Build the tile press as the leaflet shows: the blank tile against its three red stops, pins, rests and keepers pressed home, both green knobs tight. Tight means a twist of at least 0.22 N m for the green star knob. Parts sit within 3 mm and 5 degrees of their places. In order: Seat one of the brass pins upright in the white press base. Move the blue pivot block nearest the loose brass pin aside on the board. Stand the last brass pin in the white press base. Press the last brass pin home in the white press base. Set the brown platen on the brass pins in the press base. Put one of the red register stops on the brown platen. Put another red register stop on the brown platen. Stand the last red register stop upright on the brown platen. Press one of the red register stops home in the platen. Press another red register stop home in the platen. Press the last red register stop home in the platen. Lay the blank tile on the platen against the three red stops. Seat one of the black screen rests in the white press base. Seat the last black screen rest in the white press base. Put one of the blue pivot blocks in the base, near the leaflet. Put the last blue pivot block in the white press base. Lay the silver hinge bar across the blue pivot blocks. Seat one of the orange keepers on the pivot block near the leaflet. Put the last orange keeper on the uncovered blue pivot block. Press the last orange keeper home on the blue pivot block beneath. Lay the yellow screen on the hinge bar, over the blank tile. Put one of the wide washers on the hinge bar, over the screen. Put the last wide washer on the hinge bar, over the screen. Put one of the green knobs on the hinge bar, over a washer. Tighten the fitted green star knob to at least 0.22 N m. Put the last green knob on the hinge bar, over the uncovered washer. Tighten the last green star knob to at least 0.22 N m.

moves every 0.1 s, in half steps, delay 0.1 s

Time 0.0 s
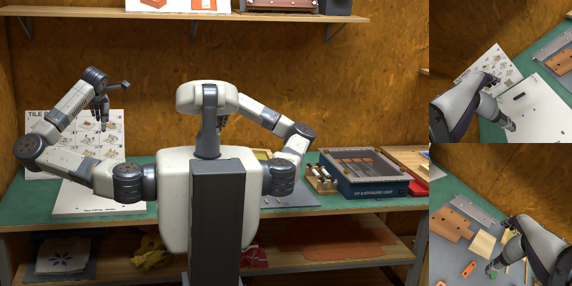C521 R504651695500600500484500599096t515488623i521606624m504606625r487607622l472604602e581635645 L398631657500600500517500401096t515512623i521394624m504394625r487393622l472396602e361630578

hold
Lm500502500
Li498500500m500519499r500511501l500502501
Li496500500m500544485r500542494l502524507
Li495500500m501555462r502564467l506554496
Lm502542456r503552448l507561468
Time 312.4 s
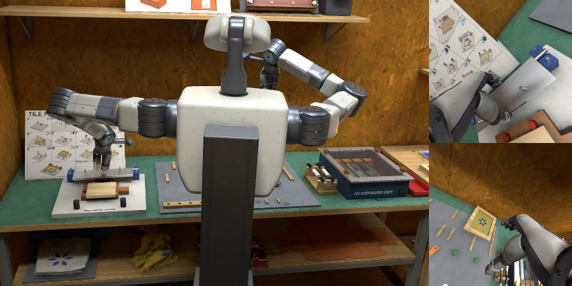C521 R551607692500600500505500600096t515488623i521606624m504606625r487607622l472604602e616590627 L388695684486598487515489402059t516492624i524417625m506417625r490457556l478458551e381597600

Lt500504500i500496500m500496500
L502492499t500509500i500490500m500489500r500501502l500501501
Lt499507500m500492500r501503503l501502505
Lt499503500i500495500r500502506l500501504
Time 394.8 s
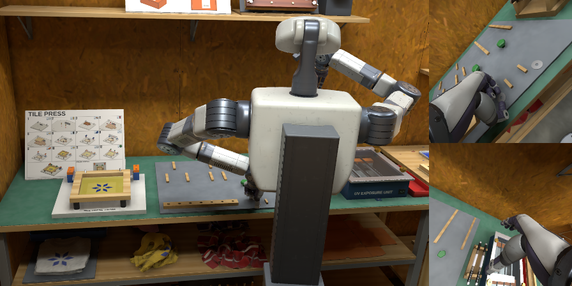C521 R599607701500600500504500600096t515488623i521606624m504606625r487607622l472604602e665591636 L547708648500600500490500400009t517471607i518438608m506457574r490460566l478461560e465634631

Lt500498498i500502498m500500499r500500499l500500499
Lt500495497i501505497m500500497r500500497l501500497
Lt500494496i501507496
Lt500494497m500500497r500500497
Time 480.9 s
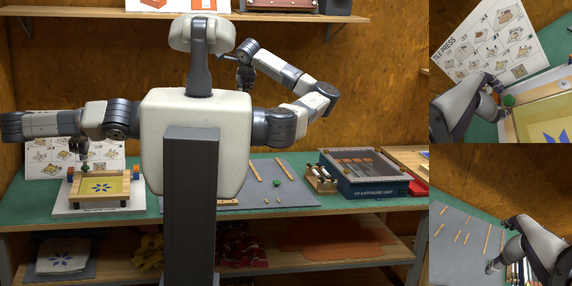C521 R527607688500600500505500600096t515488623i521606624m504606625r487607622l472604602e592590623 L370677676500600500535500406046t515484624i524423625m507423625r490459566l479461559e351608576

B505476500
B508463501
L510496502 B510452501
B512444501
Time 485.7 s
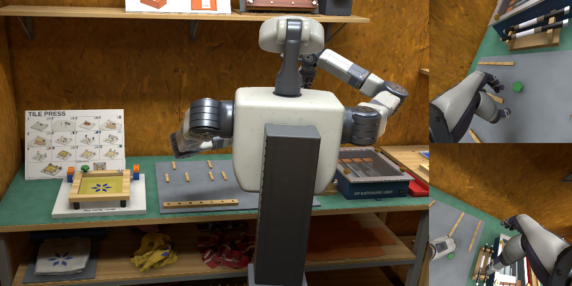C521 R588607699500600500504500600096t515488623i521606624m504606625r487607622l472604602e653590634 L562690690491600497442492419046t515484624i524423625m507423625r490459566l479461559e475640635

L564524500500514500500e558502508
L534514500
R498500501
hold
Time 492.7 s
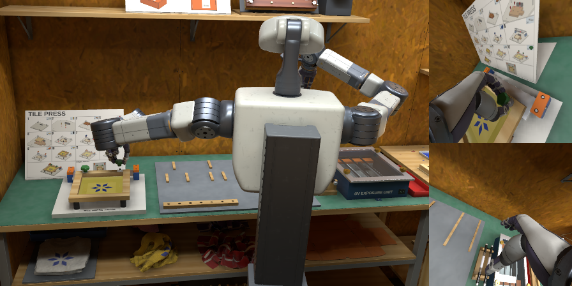C521 R588607699500600500504500600096t515488623i521606624m504606625r487607622l472604602e653590634 L405679682500600500593500464028t515476624i523432625m506432625r490458556l478459551e416617591

L502510499
L504518498502500499500
L502522499
L500516500
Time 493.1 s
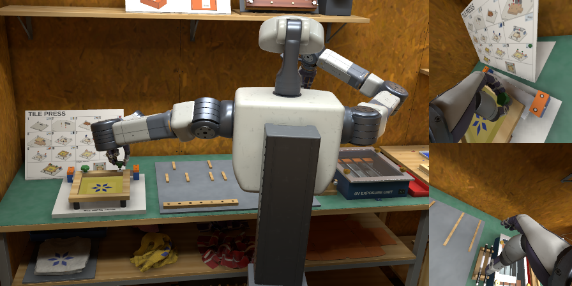C521 R587607699500600500504500600096t515488623i521606624m504606625r487607622l472604602e653590634 L405681682500600500593500464028t515476624i523432625m506432625r490458556l478459551e416617591

L500510500
hold
hold
hold
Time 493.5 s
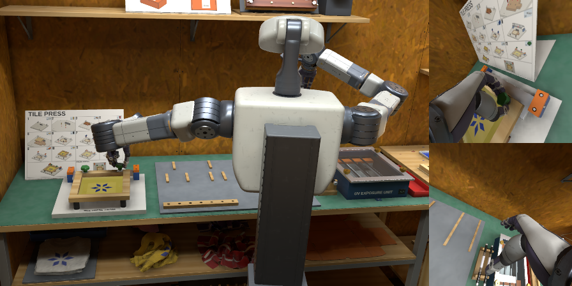C521 R587607699500600500504500600096t515488623i521606624m504606625r487607622l472604602e653590634 L405683682500600500593500464028t515476624i523432625m506432625r490458556l478459551e417618591

L500500500500510500500
L500502500498520501500
L500502500498528501500
L500502500500534500500
L500500500500560500500
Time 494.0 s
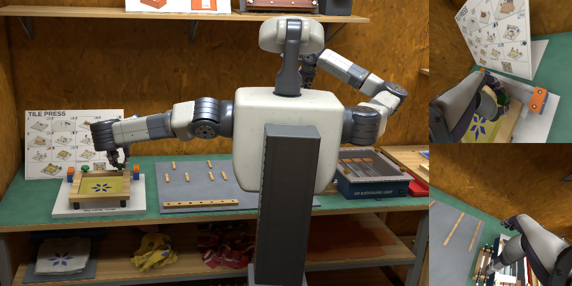C521 R587607699500600500504500600096t515488623i521606624m504606625r487607622l472604602e653590634 L405684682500600500589500455028t515476624i523432625m506432625r490458556l478459551e416617590

L500500500500584500500
L499500498500594500500
L501500497499590498500
L501500497499580498500
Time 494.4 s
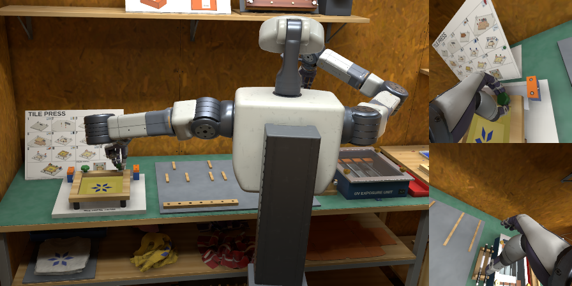C521 R587607699500600500504500600096t515488623i521606624m504606625r487607622l472604602e653590634 L405684682500600499558500419028t515476624i523432625m506433625r490458556l478459551e412609583

L500500500502572499500
L499500498502566499500
L499500498500564500500
L500500500500564500500
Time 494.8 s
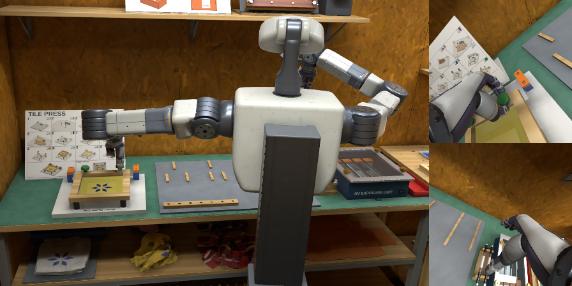C521 R587607699500600500504500600096t515488623i521606624m504606625r487607622l472604602e653590634 L405684682500600500512500401028t515476624i523432625m506432625r490458556l478459551e411606581

L500500500500568500500
L500500500500572500500
L500500500500582500500
L497500499500594500500t501481495i499510497m500509497r500499500
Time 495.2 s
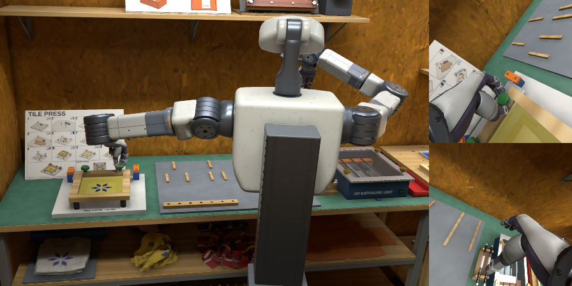C521 R587607699500600500504500600096t515488623i521606624m504606625r487607622l472604602e653590634 L405684682500600500468500405028t515476624i523432625m506433625r490458556l478459551e413611584

L500500500500584500500t500493499i500504499m500503499
L503500501498560501500t500501500i500499500m500499500r500501500
L502500499498524501500t500503500i500497500m500497500r500501500
L502500499498490501500t499504500i500495500m500495500
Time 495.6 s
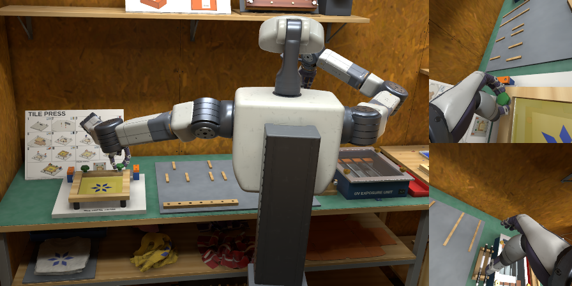C521 R587607699500600500504500600096t515488623i521606624m504606625r487607622l472604602e653590634 L405684682500600501425501434030t516477624i524432625m506432625r490458556l478459551e419620597

L499500498498448501500t499504500i500494500m500493500r500501502l500501503e471472441
L499500498498416501500m500495500r500501506
L501500497500406500500t500501500r500501505
L504500498502418499500l501502503
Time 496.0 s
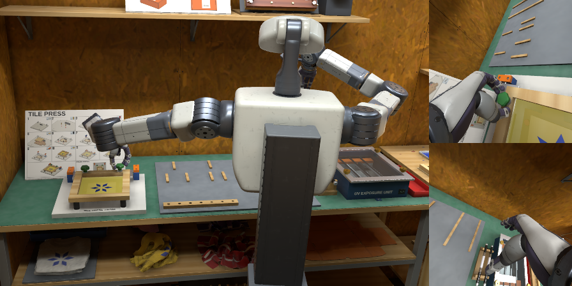C521 R587607699500600500504500600096t515488623i521606624m504606625r487607622l472604602e653590634 L405684682499600499445499416041t515482624i524426625m506425625r490459559l478459554e416616590

L503500501502430499500r500500502l501502503
L501500502502434499500r500500502l501501503
L501500502500436500500r500500502
L502500499500436500500r500500502l500500502
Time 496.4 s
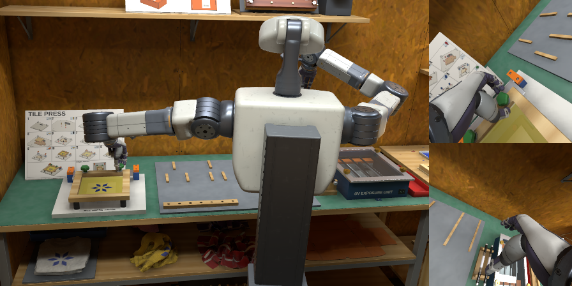C521 R588607699500600500504500600096t515488623i521606624m504606625r487607622l472604602e653590634 L405684682500600499492499400042t515482624i524425625m506425625r490460563l479461557e412608582

L502500499500436500500r500500502
L500500500502434499500r500500502
L499498503500424500500l500500501
L497500504500408500500
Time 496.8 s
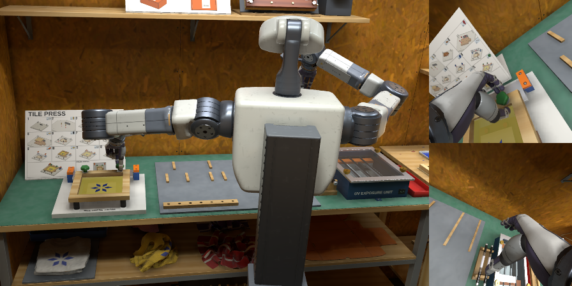C521 R587607699500600500504500600096t515488623i521606624m504606625r487607622l472604602e653590634 L406684681500600499534499406042t515482624i524425625m506425625r490460565l479461559e411606581

L497498504501394502500
L499498503501384502500
L500500500501378502500
L500500500498374501500
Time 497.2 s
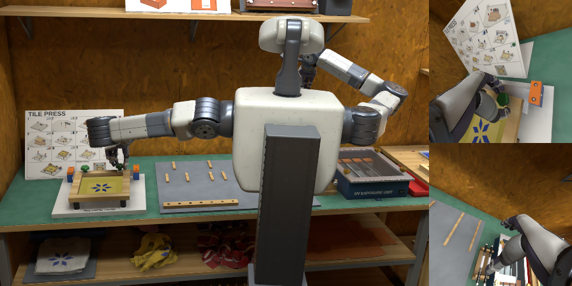C521 R587607699500600500504500600096t515488623i521606624m504606625r487607622l472604602e653590634 L405684682500600500585500447042t515482624i524425625m506425625r490460566l478461559e415615588

L500502500497372499500
L503502501497374499500
L504502500497388499500t500495500i500504500m500505500
L504502498497416499500
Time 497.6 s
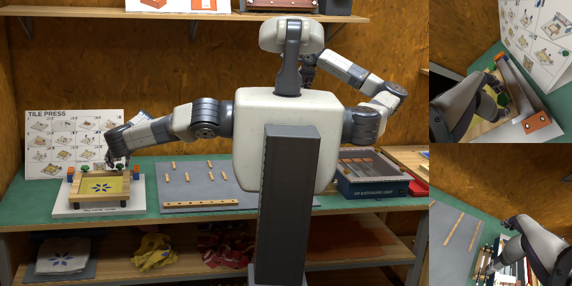C521 R587607699500600500504500600096t515488623i521606624m504606625r487607622l472604602e653590634 L405683682500600501596500527042t515482624i524425625m506425625r490460566l478461559e427628605

L504500498498450501500t500495500i500504500
L501502497498478501500t500496500i500504500
Lt500496500i500504500m500499500
Lt499500500i499500500m500501500
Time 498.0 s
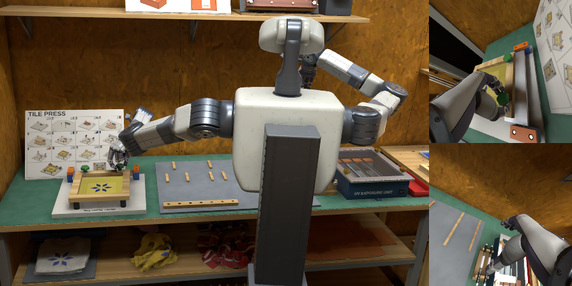C521 R587607699500600500504500600096t515488623i521606624m504606625r487607622l472604602e653590634 L405684682500600500578500563032t516477624i524429625m506429625r490460566l478461559e435630616

L502500499t500492498i499503499m500504499r500500499l500499499
Lt501483495i499507498m500509497r500500497l501499498
Lt502476493i499512497m500511496l501499497
L500500500t501484496i499508498m500507498r500500497
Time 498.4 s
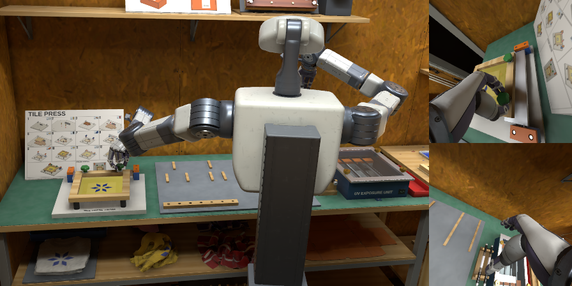C521 R587607699500600500504500600096t515488623i521606624m504606625r487607622l472604602e653590634 L405684682500600500578500563029t516475624i524430625m506430625r490460564l479461558e435630616

L500500500500510500500t501486496r500500497l500500498
L500500500500524500500l500500498e481494476
L497500499502558499500r500500497l500500498
L497500499502592499500
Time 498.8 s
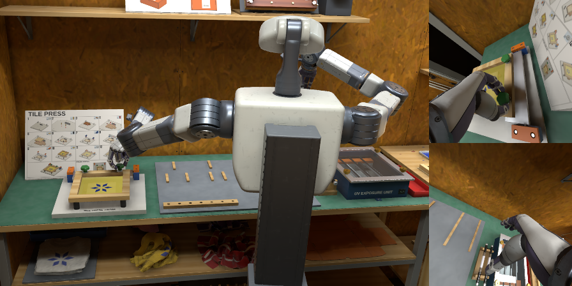C521 R587607699500600500504500600096t515488623i521606624m504606625r487607622l472604602e653590634 L405684682500600500584500555029t516475624i524430625m506430625r491460561l479460555e434630614

L499500498500614500500t501484496r500500497l500499498
L500500500500620500500t501481495i499509498m500508497l500499498
L500500500500622500500t501479494i499510498m500509497r499499498l500499498e437436407
L500500500500622500500t501478494l500499498
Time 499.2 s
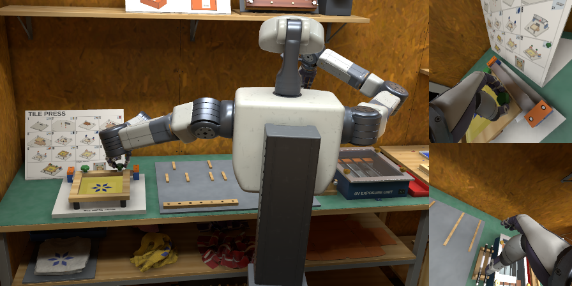C521 R587607699500600500504500600096t515488623i521606624m504606625r487607622l472604602e653590634 L405684682500600500599500485029t516475624i524431625m506431625r491460558l479459553e422625598

L500500500499622498500r500499499
L500500500499618498500r500499499
L501500502501602497500
L501500502502584499500
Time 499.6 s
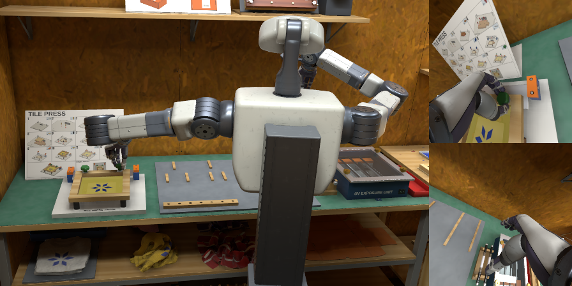C521 R587607699500600500504500600096t515488623i521606624m504606625r487607622l472604602e653590634 L405684681500600499558499419028t516474624i524430625m506431625r490458557l478458551e413611584

L501500502502572499500i499511497m499510496r500499499
L500500500502566499500t500486496i499508498m500507498
L500500500502566499500r500499499
L500500500500564500500i499507498e502506512
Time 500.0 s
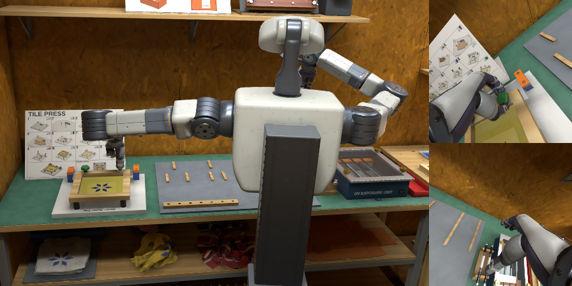C521 R587607699500600500504500600096t515488623i521606624m504606625r487607622l472604602e653590634 L405684682500600500514500401028t516474624i524431625m506431625r490458556l478458551e411606581

L500500500500564500500
L501500502500570500500
L501498502500578500500e520556533
L501498502500584500500t500488497i499506499m500506498
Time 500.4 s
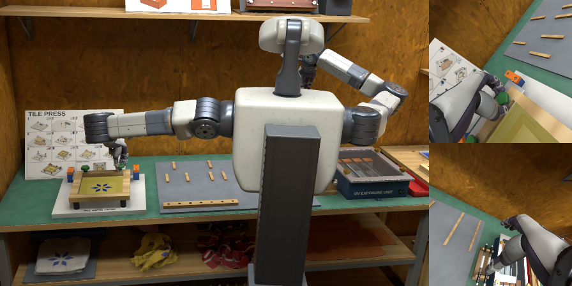C521 R587607699500600500504500600096t515488623i521606624m504606625r487607622l472604602e653590634 L405684682500600499470499404029t516475624i524431625m506431625r490457556l478458551e412609583

L500500500502576499500t500495499i500502500m500502499
L500500500502558499500t500501500i500499500m500499500
L502500499500526500500t500502500i500497500m500497500
L502500499498494501500t500504500i500495500m500495500
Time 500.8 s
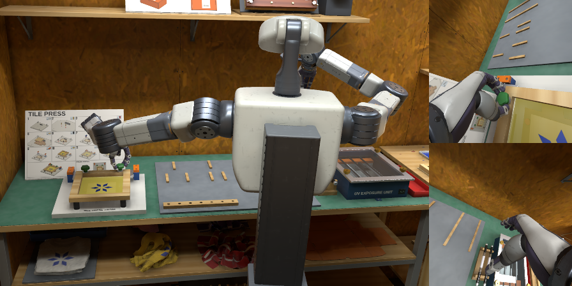C521 R587607699500600500504500600096t515488623i521606624m504606625r487607622l472604602e653590634 L405684682500600501432501427032t516476624i524429625m506430625r490457556l478458551e418619593

L499500498498456501500i500497500m500496500
L497500499498426501500t500502500i500499500
L499500498500414500500t500502500r500500503l500500502
L502500499503418501500t499502500i500499500r500501504l500501503
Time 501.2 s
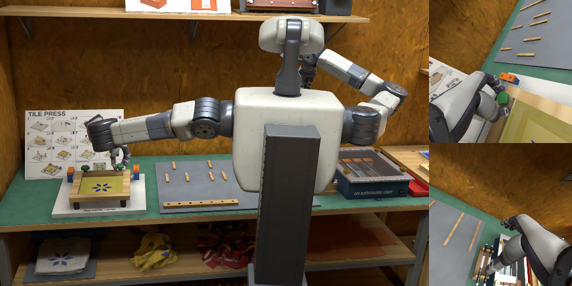C521 R587607699500600500504500600096t515488623i521606624m504606625r487607622l472604602e653590634 L405684682500600499458499409039t516480624i524426625m506425625r490457556l478458551e415616588

L503500501503428501500m500499500r500502507l501503504
L504500503502434499500l501502505
L503500501499434498500r500500504l500500503
L500500500499434498500r500500502l500500503
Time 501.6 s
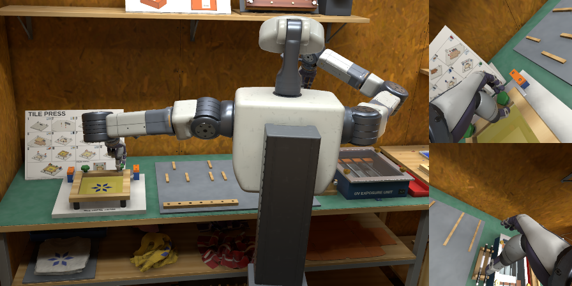C521 R588607699500600500504500600096t515488623i521606624m504606625r487607622l472604602e653590634 L406684682500600500505500400041t515481624i524425625m506425625r490459563l479461556e412608581

L498498501500432500500r500500502
L499498503501430502500l500500502
L499498503501412502500r500500502
L499500503501394502500r500501501l500500501
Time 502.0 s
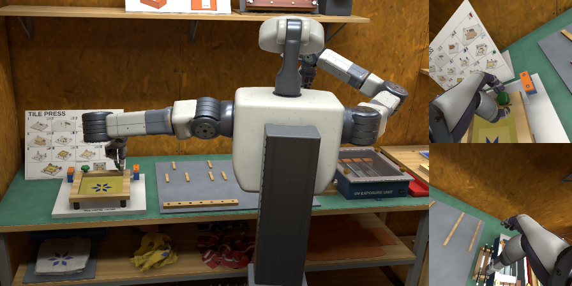C521 R587607699500600500504500600096t515488623i521606624m504606625r487607622l472604602e653590634 L406684681500600499548499412041t515481624i524425625m506425625r490459565l478461559e412608581

L499500503503382501500
L498500501500378500500
L498500501500378500500
L500500500498380501500
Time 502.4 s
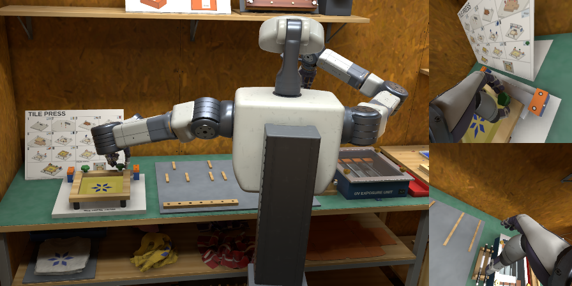C521 R587607699500600500504500600096t515488623i521606624m504606625r487607622l472604602e653590634 L405684682500600501596500471041t515481624i524425625m506425625r490460566l478461559e417620590

L502502499498380501500
L504502498497384499500t500496500i499504500m500504500
L504502500497408499500
L504502500497438499500t500496500i500504500m500504500
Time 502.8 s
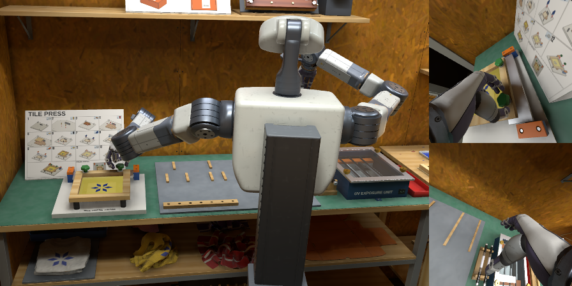C521 R587607699500600500504500600096t515488623i521606624m504606625r487607622l472604602e653590634 L405683682500600501589500546038t515480624i524427625m506426625r490460566l478461559e430631608

L502502499497468499500t500496500i500504500m500504500
Li500504500m500504500
L499500498500498500500t500500501i500499500m500504500
Lt500497500i500501500m500501500
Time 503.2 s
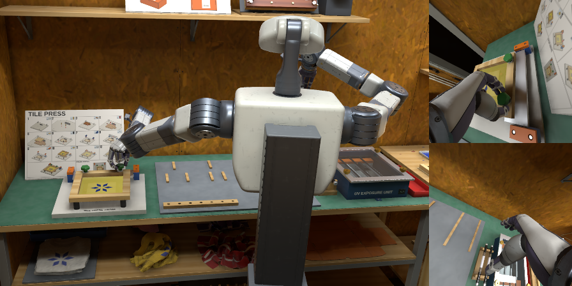C521 R587607699500600500504500600096t515488623i521606624m504606625r487607622l472604602e653590634 L405684682500600500578500563031t515477624i524431625m506430625r490460566l478461559e436631616

Lt501487497i499505499m500504498r500499498l501500498
L500500500500506500500t502478494i499510498m500508497r500500497
L500500500500518500500t502483495i499507498m500507497l501499497
L497500499500544500500t501483495i499509498m499508497r500500497e465492460
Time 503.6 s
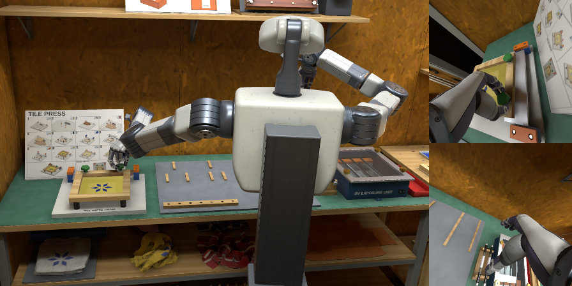C521 R588607699500600500504500600096t515488623i521606624m504606625r487607622l472604602e653590634 L406684682500600500579500561029t515475624i524431625m507431625r490460564l479461558e436631616

L497500499502580499500m499509498r500500497l501500498
L497500499500606500500t501481495i499510498r500500497l500500498
L499500498500620500500t501478494i499510498m500509497r500500497l500500498
L499500498500620500500t502475492i499511497m500510496l500500498
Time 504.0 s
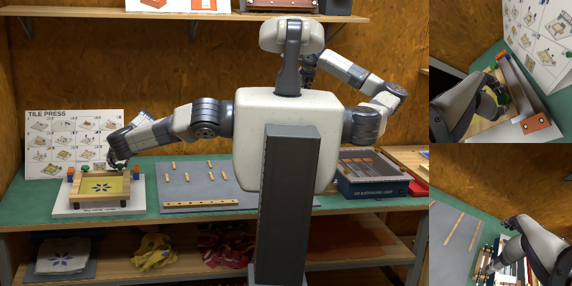C521 R588607699500600500504500600096t515488623i521606624m504606625r487607622l472604602e653590634 L405684682500600500599500512028t515476624i524432625m506432625r491460561l479460555e427629604

L500500500499622498500r500499497l500499498
L502500499499620498500t501476493l500499498
L502500499501622497500l500499498
L502500499502612499500r499499499e471424454
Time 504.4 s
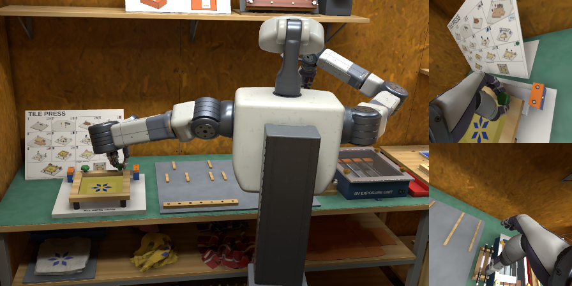C521 R587607699500600500504500600096t515488623i521606624m504606625r487607622l472604602e653590634 L405684682500600499578500438028t516475624i524431625m506432625r491459557l479459552e416618587

L502500499502594499500
L502500499502578499500
L500500500501570497500t500477493i498512497r500499499l500499499
L500500500500568500500
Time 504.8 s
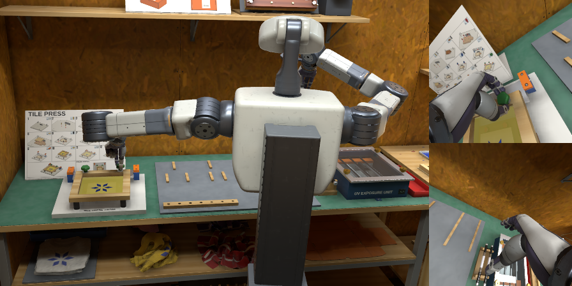C521 R587607699500600500504500600096t515488623i521606624m504606625r487607622l472604602e653590634 L405684682500600500528500404028t515475624i524431625m506431625r490459557l478459551e412607581

L500500500500566500500
L500500500500564500500
L500500500500570500500
L500500500500580500500
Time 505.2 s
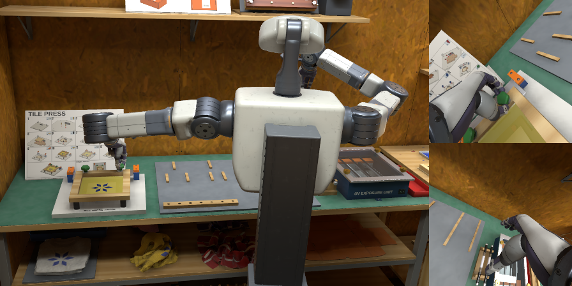C521 R588607699500600500504500600096t515488623i521606624m504606625r487607622l472604602e653590634 L405684682500600499485499401028t515475624i523431625m506431625r490458556l478458551e412609582

L498500501500588500500t501479494i499511497m500510497r500499500
L500500500502580499500t500490498i500505499m500505499
L500500500502560499500t500501500i500499500m500499500r500501500
L502500499500528500500t500502500i500497500m500497500r500501500
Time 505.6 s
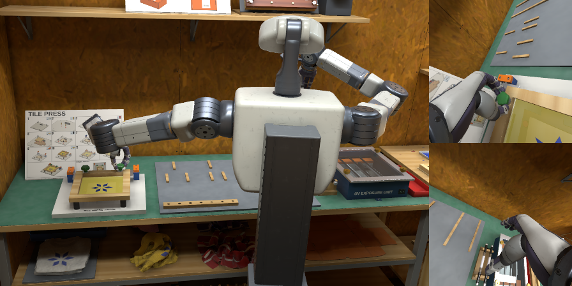C521 R587607699500600500504500600096t515488623i521606624m504606625r487607622l472604602e653590634 L405684682500600500438501422029t515476624i524431625m506431625r490457556l478458551e417618590

L502500499498496501500t500504500i500495500m500495500
L499500498499460503500t499505500i500494500m500494500r500501502l500501501
L497500499499430503500t500505500i500497500m500496500r500501506l501502505
L499500498500414500500t500503500i500499500r500501505l500502504
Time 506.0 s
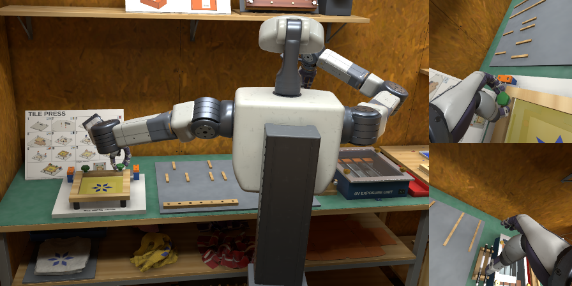C521 R587607699500600500504500600096t515488623i521606624m504606625r487607622l472604602e653590634 L405684682499600500444499417040t515480624i524425625m506426625r490459557l478459551e417619591

L502500499502418499500t500501500l501502504
L503500501502428499500r500500502l500501504
L503500501500434500500r500500502
L501500502500436500500t500499500r500500502
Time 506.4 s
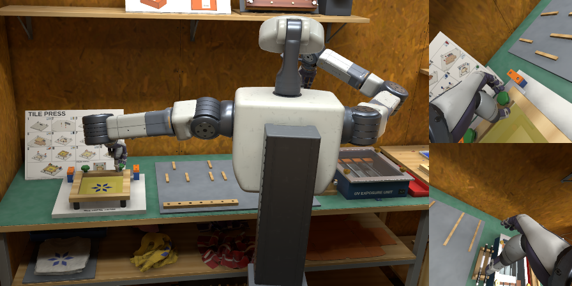C521 R587607699500600500504500600096t515488623i521606624m504606625r487607622l472604602e653590634 L405684682499600499493499400042t515482624i524425625m506425625r490459562l479461557e412610582

L501500502502434499500r500500502l500500502
L500500500502432499500r500500502
L500500500500430500500r500500502
L498500501500414500500
